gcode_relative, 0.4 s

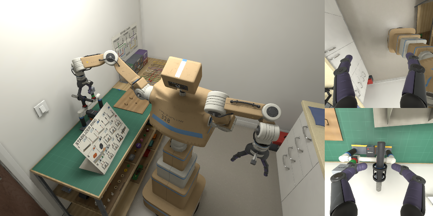R 175 -703 311, 0 -2 -100, 98 17 0, 56, tips 0 -35 137, 0 37 140. L 223 453 385, 0 0 -100, 0 -100 0, 126, tips 0 75 146, 0 -74 147. Base. Camera 866 365 1164, -66 -39 -65, -52 86 1

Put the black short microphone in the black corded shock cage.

T1 G91 G1 X-23.5 Y21.9 Z39.4 A1.0 B0.0 C0.0 S68.3
T1 M100 (thumb) 0.0 -2.1 1.8
T1 M100 (index) 0.0 3.1 1.3
T2 G91 G1 X-0.7 Y0.7 Z-0.1
